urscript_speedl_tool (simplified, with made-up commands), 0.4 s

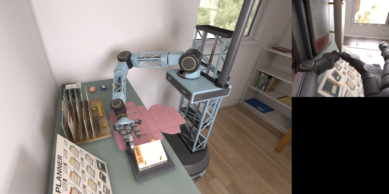R -49 640 517, 35 19 -92, 5 -98 -18, 0, tips 0 -12 175, 30 96 176, 0 10 178, -30 95 176. Base. Camera 717, 2 55 84, 100 -3 0

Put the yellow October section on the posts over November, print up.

speedl(in_tool([-0.039, 0.098, -0.044, 0.21, 0.25, -0.30]), a=5)
rq_move(246)
set_thumb([0.000, -0.010, 0.003])
set_index([0.000, 0.049, -0.028])
set_middle([0.000, 0.009, 0.003])
set_ring([0.000, 0.043, -0.023])
set_base([0.000, 0.000, 0.000])
